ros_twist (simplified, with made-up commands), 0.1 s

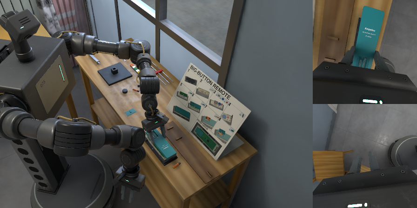R 545 -321 92, -7 -35 -93, -98 20 0, 23. L 600 12 67, 26 -25 -93, -70 -72 0, 55. Base. Camera 766 -790 1133, -15 69 -71, 98 21 0

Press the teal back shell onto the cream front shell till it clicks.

right_twist: {linear: {x: 0.038, y: 0.020, z: 0.000}, angular: {x: -0.02, y: 0.03, z: 0.68}}
right_gripper: {position: 0.023}
left_twist: {linear: {x: 0.000, y: 0.000, z: 0.000}, angular: {x: 0.00, y: 0.00, z: 0.00}}
left_gripper: {position: 0.042}
cmd_vel: {linear: {x: 0.000, y: 0.000}, angular: {z: 0.00}}
